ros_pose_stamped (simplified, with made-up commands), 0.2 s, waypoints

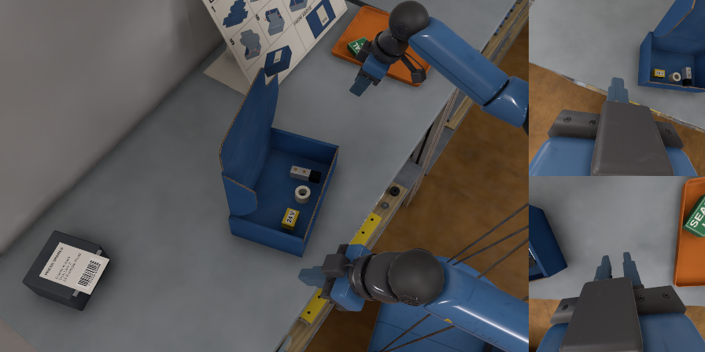R 463 -298 904, 33 -1 -94, -6 -100 -1, 24. L 408 208 962, 69 -3 -72, -2 -100 2, 0. Base. Camera 323 530 1818, 23 -48 -85, -92 -38 -4
right_pose: {position: {x: 0.4626, y: -0.2979, z: 0.9041}, orientation: {x: -0.986, y: 0.031, z: -0.166, w: 0.002}}
right_gripper: {position: 0.0244}
left_pose: {position: {x: 0.4077, y: 0.2082, z: 0.9621}, orientation: {x: 0.929, y: -0.006, z: 0.371, w: 0.012}}
left_gripper: {position: 0.0000}
base: {forward: 0.0000, left: 0.0000, turn_left: 0.000}

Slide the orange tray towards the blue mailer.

right_pose: {position: {x: 0.4522, y: -0.3461, z: 0.8995}, orientation: {x: -0.989, y: 0.043, z: -0.143, w: -0.005}}
left_pose: {position: {x: 0.4078, y: 0.2080, z: 0.9621}, orientation: {x: 0.929, y: -0.006, z: 0.371, w: 0.012}}
base: {forward: 0.0001, left: 0.0001, turn_left: 0.000}
